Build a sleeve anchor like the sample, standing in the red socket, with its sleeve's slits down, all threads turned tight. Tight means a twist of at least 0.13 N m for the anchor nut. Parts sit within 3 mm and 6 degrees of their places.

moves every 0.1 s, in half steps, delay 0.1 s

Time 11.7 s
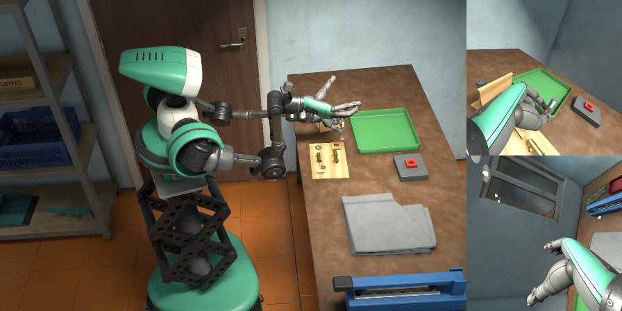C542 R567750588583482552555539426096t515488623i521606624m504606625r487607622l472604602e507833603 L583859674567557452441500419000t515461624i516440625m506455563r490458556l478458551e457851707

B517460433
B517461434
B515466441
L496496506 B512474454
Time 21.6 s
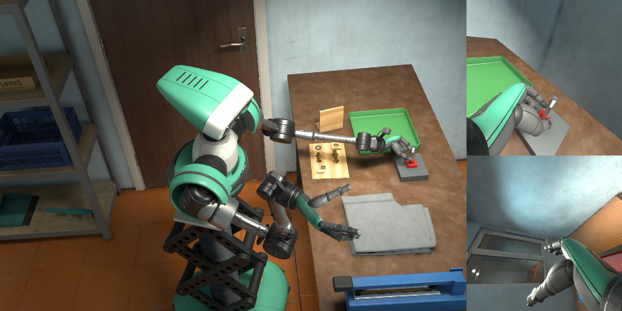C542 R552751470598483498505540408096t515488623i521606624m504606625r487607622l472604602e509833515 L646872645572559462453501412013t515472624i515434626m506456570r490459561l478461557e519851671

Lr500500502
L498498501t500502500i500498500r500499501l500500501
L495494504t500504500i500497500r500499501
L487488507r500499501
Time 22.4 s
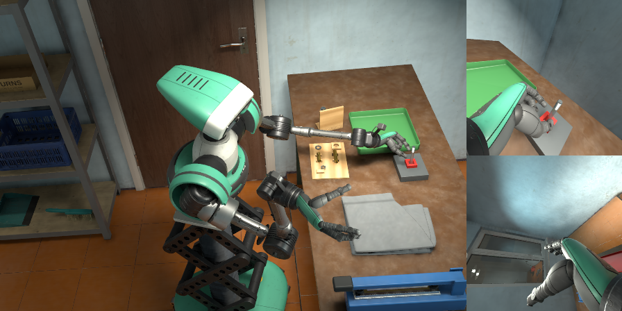C542 R552751470598483498505540408096t515488623i521606624m504606625r487607622l472604602e509833515 L640867648571559461452501412017t515476624i515431626m507457574r490460566l478461560e516850676

L441492531505522509500e451468578
L436498535505530509500
L432506536508536510500
L432508536508538512500
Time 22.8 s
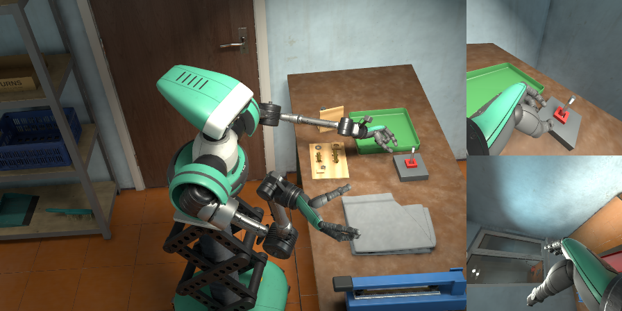C542 R552751470598483498505540408096t515488623i521606624m504606625r487607622l472604602e508833515 L627866655561564453438501422017t515476624i515431626m507457574r490460566l478461560e507844692

L432510536508538512500
L433508538508536510500
L439506532509532507500e469390551
L448506522509528507500e473426531
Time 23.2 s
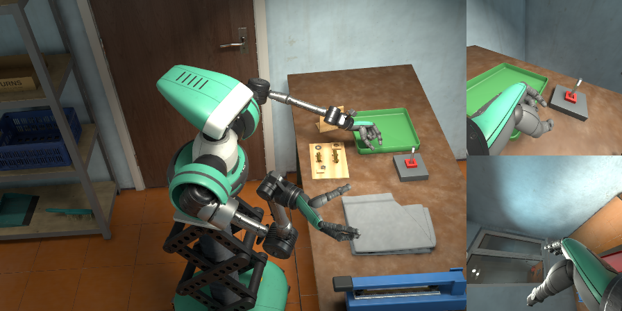C542 R552751470598482498505540408096t515488623i521606624m504606625r487607622l472604602e508833515 L613868662543571444420501440017t515476624i515431626m507457574r490460566l478461560e497825708

L452506521509528507500e464472517
L446508527509532507500e453494512
L437508533511534507500
L432508534512536504500
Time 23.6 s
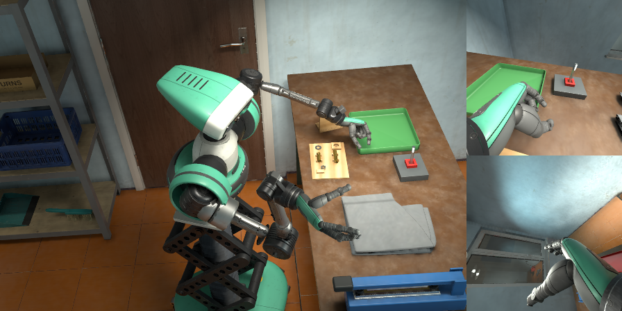C542 R552751470598483498505540408096t515488623i521606624m504606625r487607622l472604602e508833515 L601870666527576441409500458017t515476624i515431626m507457574r490460566l478461560e489816713

L432506534512538504500
L431506533514538504500e442536493
L434508529513538502500e447546487
L437508526511536502500e456534488
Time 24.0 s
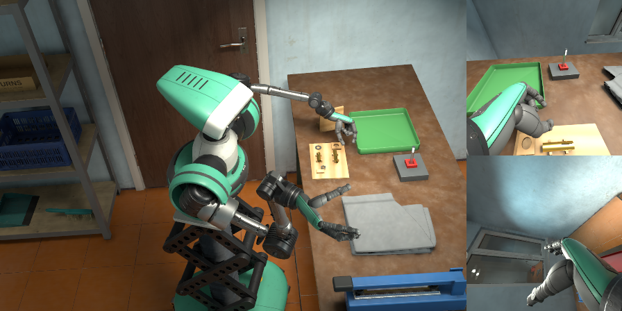C542 R551751470598482498505540408096t515488623i521606624m504606625r487607622l472604602e508833515 L587871673510582444402500482017t515476624i515431626m507457574r490460566l478461560e477819713

L445508524511532502500e468518492
L460506518509524501500e480506496
L474504511504516501500e489504498
L489500506e495504498
